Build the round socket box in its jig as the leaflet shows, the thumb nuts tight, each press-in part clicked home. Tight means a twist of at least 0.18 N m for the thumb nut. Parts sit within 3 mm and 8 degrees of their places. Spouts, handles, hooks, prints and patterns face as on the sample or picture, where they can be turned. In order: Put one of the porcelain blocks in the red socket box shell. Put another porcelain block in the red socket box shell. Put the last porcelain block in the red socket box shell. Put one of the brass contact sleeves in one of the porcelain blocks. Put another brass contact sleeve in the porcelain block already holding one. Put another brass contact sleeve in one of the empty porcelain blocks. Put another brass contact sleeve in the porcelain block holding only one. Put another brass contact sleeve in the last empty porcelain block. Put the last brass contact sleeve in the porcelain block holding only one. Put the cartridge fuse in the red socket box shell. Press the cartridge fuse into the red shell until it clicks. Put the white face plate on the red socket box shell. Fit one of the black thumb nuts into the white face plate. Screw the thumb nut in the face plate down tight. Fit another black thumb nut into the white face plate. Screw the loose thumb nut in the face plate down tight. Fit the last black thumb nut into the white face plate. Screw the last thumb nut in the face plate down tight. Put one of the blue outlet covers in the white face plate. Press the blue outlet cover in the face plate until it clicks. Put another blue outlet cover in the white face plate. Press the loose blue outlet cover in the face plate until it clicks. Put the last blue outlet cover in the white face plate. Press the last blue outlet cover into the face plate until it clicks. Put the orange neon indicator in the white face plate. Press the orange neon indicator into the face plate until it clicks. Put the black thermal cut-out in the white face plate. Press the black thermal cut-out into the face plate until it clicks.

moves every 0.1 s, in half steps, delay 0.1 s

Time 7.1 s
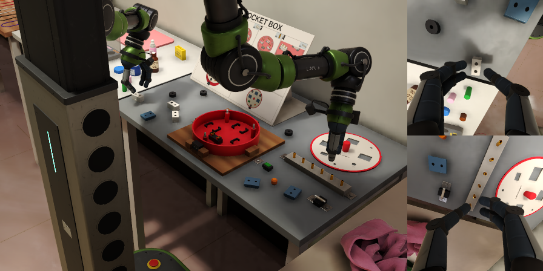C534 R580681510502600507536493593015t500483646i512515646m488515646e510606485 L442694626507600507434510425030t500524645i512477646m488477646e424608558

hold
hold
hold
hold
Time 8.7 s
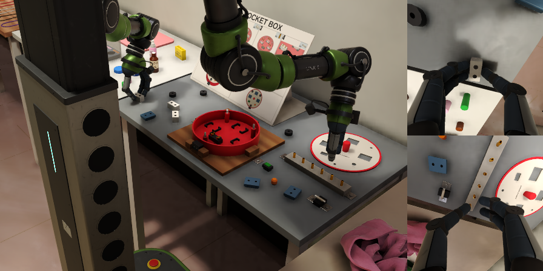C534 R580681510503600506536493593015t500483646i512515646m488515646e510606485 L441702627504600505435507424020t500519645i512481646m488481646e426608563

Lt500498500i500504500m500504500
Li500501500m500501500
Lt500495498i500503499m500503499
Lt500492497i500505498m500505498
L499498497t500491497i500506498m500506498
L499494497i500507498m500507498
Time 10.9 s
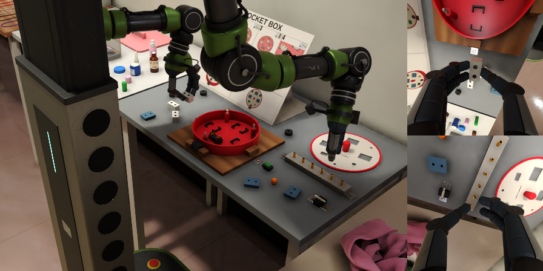C534 R580681510503600506536493593015t500483646i512515646m488515646e510606485 L486681586519597513428522434016t500516645i512484647m488484647e410606557

L589542440492506512500
L571560462491504516500
L547566484491504516500
L524550497492504510500
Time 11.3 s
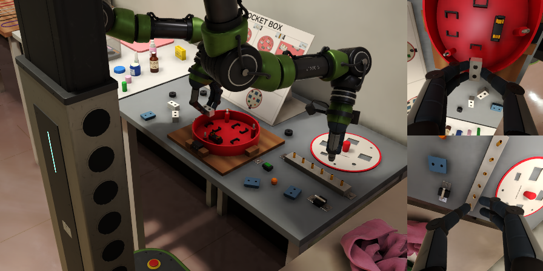C534 R580681510503600506536493593015t500483646i512515646m488515646e510606485 L501687575511599508424513436016t500516645i512484647m488484647e427608564

L508526501
L500508500
L496502499500500500500
hold
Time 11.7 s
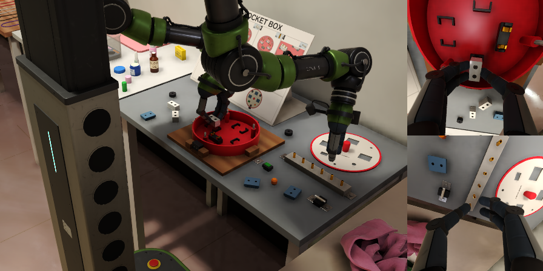C534 R580681510502600507536493593015t500483646i512515646m488515646e509606485 L504694575506600505423508437016t500516645i512484647m488484647e435607566

hold
hold
hold
hold
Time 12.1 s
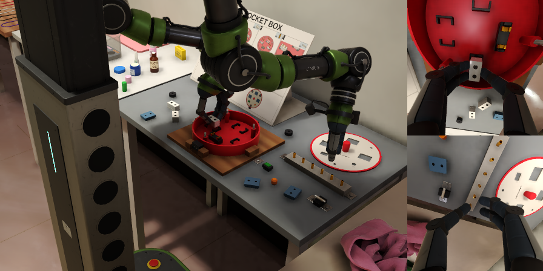C534 R580681510502600507536493593015t500483646i512515646m488515646e509606485 L504694574506600505423508437016t500516645i512484647m488484647e435607566

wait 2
L497502501501500498500
L499506504
L497508501501498498500
L497508501
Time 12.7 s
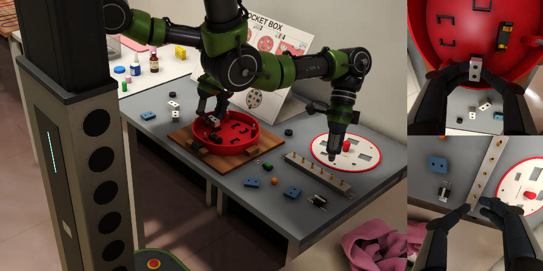C534 R580681510502600507536493593015t500483646i512515646m488515646e509606485 L504695575507600505423508437016t500516645i512484647m488484647e435607566

L498510499
L498512499
L498508499
L498504499
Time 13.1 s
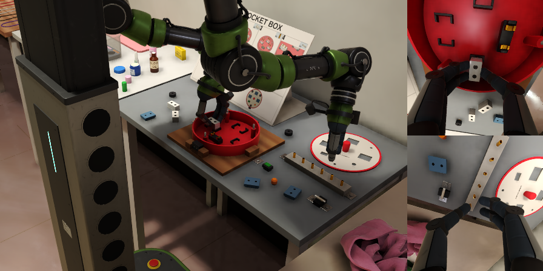C534 R580681510502600507536493593015t500483646i512515646m488515646e509606485 L504697575507600505424509436016t500516645i512484647m488484647e436607566

hold
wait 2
L498500499
L498504499t500494498i500505498m500505498
Lt500498499i500502499m500502499
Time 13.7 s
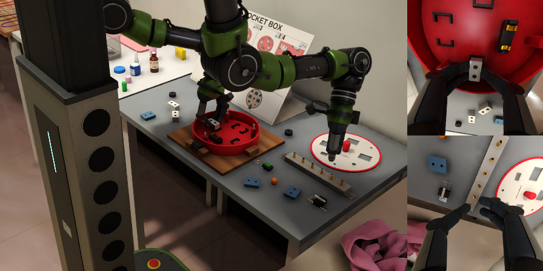C534 R580681510502600507536493593015t500483646i512515646m488515646e509606485 L504697575507600505423509436016t500516645i512484647m488484647e436607566

Lt500501500i500499500m500499500
Lt500502500i500498500m500498500
Lt500503500i500497500m500497500
hold
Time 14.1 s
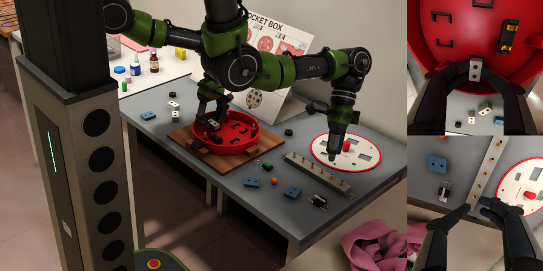C534 R580681510502600507536493593015t500483646i512515646m488515646e509606485 L504698575507600505423509436019t500518645i512482647m488482647e436607566

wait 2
L498498499
L498492499t500501500
L498482499
L498474499
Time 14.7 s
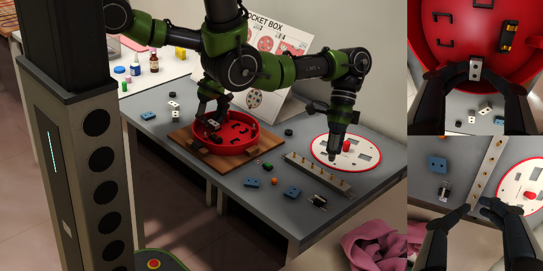C534 R580681510502600507536493593015t500483646i512515646m488515646e509606485 L504697575507600505424509436023t500521645i512480647m488480647e436607566

L492466504
L476458522503500497500
L456452545504498495500t500503500i500497500m500497500
L435464569506496494500
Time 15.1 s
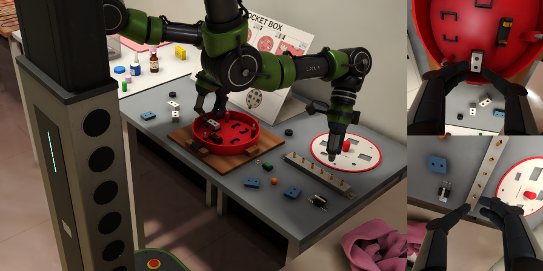C534 R580681510502600507536493593015t500483646i512515646m488515646e509606485 L502691577508599506424510436024t500521645i512480647m488480647e433608565

L422482584506496494500m500497500
L414502592506496494500
L413512594506496494500
L414522592508496494500
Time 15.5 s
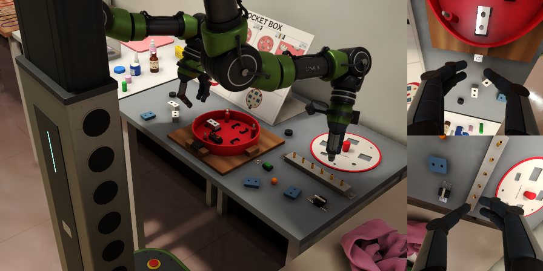C534 R580681510502600507536493593015t500483646i512515646m488515646e509606485 L489688592512599509426515435030t500524645i512477647m488477647e422608562

L417528589508498494500
L427538577508498494500
L440540561508496496500
L465532537507498498500
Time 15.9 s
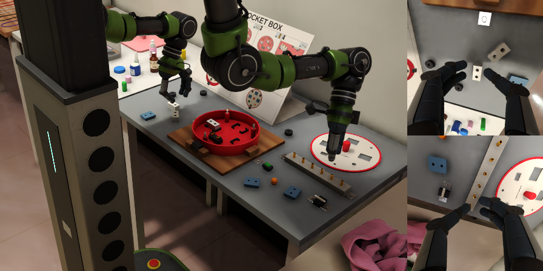C534 R580681510502600507536493593015t500483646i512515646m488515646e510606485 L475693608516598513428521434030t500524645i512477647m488477647e418607557

L484520516
hold
hold
hold
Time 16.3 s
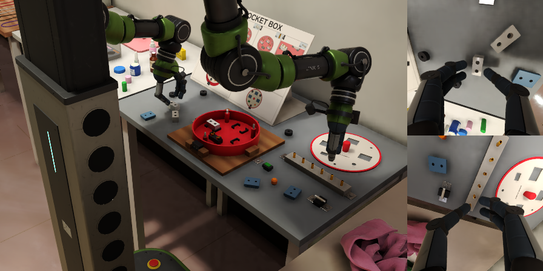C534 R580681510503600507536493593015t500483646i512515646m488515646e510606485 L472697611517597515428522434030t500524645i512477647m488477647e419607557

hold
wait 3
L498510499
L498518499
L498524499
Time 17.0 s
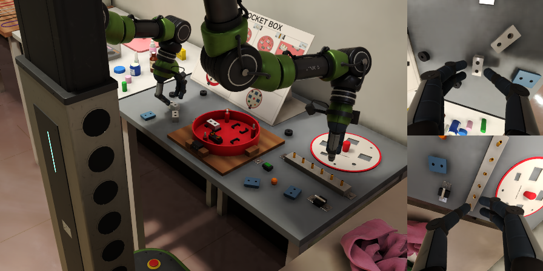C534 R580681510503600507536493593015t500483646i512515646m488515646e510606485 L472697611516597515428522434030t500524645i512477647m488477647e419607557

L500524500t500496500i500504500m500504500
L498520499t500495500i500505500m500505500
L498512499t500495500i500505500m500505500
Lt500495500i500505500m500505500
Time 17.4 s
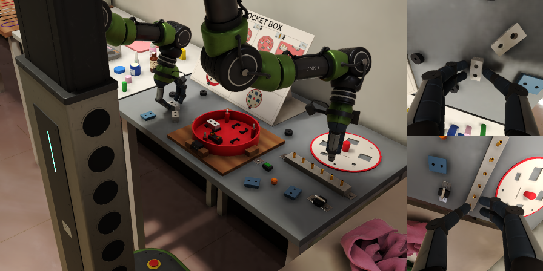C534 R580681510502600507536493593015t500483646i512515646m488515646e510606485 L472702612516597515428522434025t500521645i512480647m488479647e421608558

Lt500495500i500505500m500505500
Lt500498500i500505500m500505500
Lt500498499i500502499m500502499
Lt500495498i500504498m500504498
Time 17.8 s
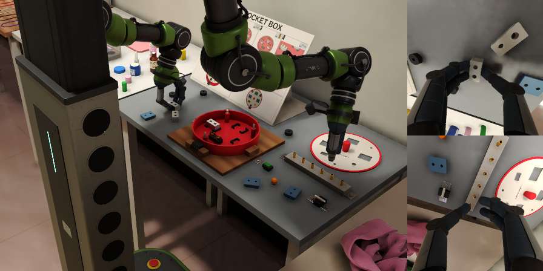C534 R580681510503600507536493593015t500483646i512515646m488515646e510606485 L472702612516597515428523434018t500518646i512484647m488483647e421608558

Lt500491496i500506497m500506497
hold
Lt500491497i500506498
L499494497
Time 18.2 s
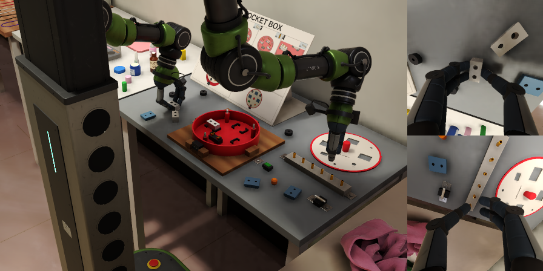C534 R580681510502600507536493593015t500483646i512515646m488515646e510606485 L472703612516597515428522434016t500517645i512484646m488484646e421608558

L501484496
L512466481501500498500
L529450463501502496500
L547444440
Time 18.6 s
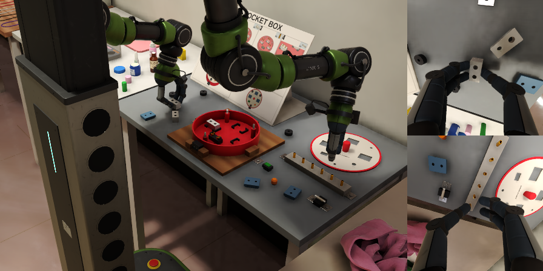C534 R580681510503600506536493593015t500483646i512515646m488515646e510606485 L473699610517597515428523434016t500517645i512484646m488484646e420607558

L563448422501502496500
L575458413499502497500
L583468411499502497500
L591476414499504497500
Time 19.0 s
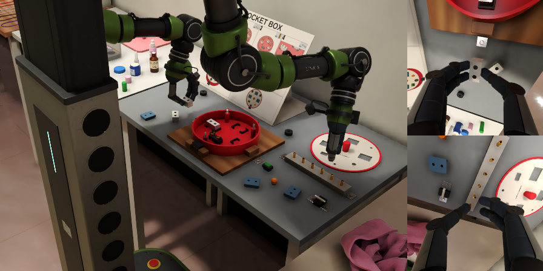C534 R580681510503600507536493593015t500483646i512515646m488515646e510606485 L485690596519597516428525435016t500517645i512484646m488484646e415607557

L596482418
L601488423
L605492429498502499500
L609502436
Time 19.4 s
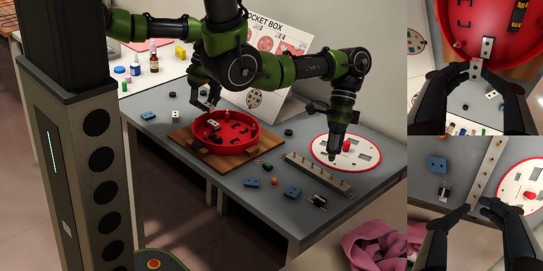C534 R580681510503600506536493593015t500483646i512515646m488515646e510606485 L503687581519597516427525436016t500517645i512484646m488484646e422608563

L609514449499502502500
L596530468
L574538486497502501500
L543532497
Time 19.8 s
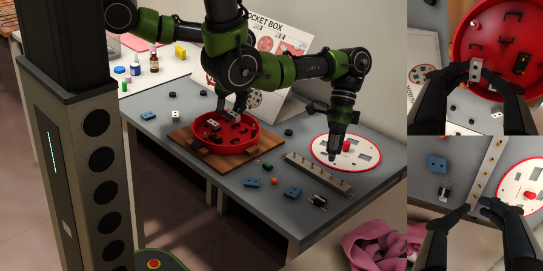C534 R580681510502600507536493593015t500483646i512515646m488515646e509606485 L522691573518597516426524437016t500517645i512484646m488484646e440607565

L517518499
L502508501
hold
hold
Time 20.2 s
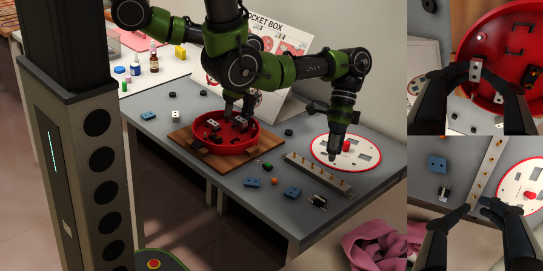C534 R580681510502600507536493593015t500483646i512515646m488515646e509606485 L526694573518597515426523437016t500517645i512484646m488484646e448605566

hold
hold
L498498499
hold
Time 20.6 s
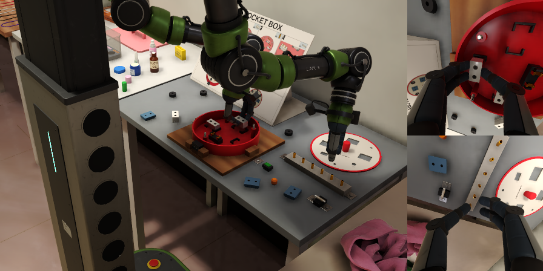C534 R580681510502600507536493593015t500483646i512515646m488515646e509606485 L526694573518597515426523437016t500517645i512484646m488484646e448605566

hold
hold
L497502501497500503500
L497506501494500506500
L497508501494500506500
